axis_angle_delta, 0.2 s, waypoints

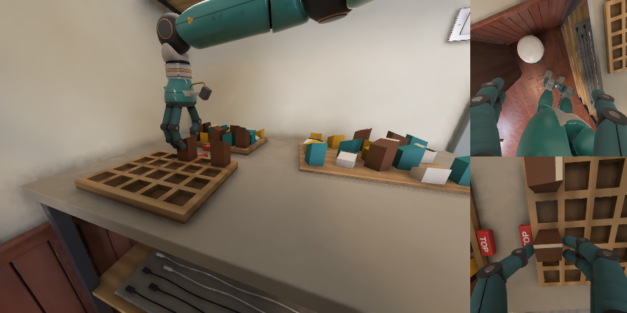R 610 -102 874, 0 0 -100, -67 75 0, 42, tips 0 -30 146, 12 29 147, -12 29 147. L 300 220 1073, 1 0 -100, 38 -93 0, 126, tips 0 75 145, 12 -74 147, -12 -74 147. Base. Head -26 20. Camera 183 -41 976, 85 -41 -34, -44 -90 0

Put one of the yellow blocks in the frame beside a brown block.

right position: 0.0 0.0 0.0; gripper: 4.6; thumb: 0.0 -0.2 0.0; index: 0.0 0.2 0.0; middle: 0.0 0.1 0.0
left position: 0.0 0.0 0.0
base: 0.0 0.0 0.0
